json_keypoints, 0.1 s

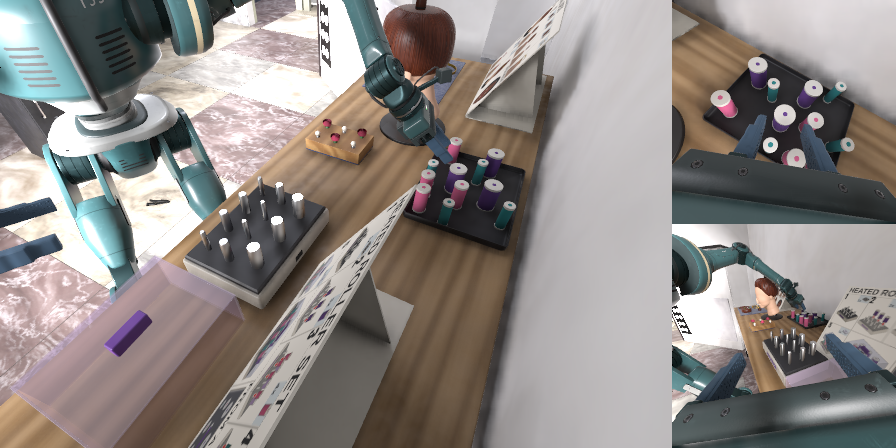R 424 -114 216, -6 99 -9, 98 8 21, 110. L 498 579 111, 46 53 -71, 75 -66 0, 49. Base. Camera 897 32 550, -57 38 -73, 55 83 0
{"right": {"points": [431.6, -233.3, 226.1, 360.7, -119.1, 202.3, 487.4, -108.8, 229.3]}, "left": {"points": [442.2, 516.2, 196.9, 523.5, 556.5, 111.2, 472.3, 602.1, 111.5]}, "base": [0.0, 0.0, 0.000]}

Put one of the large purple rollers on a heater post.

{"left": {"points": [453.8, 526.5, 189.8, 535.0, 566.8, 104.2, 483.9, 612.4, 104.5]}, "base": [0.0, -0.1, 0.000]}
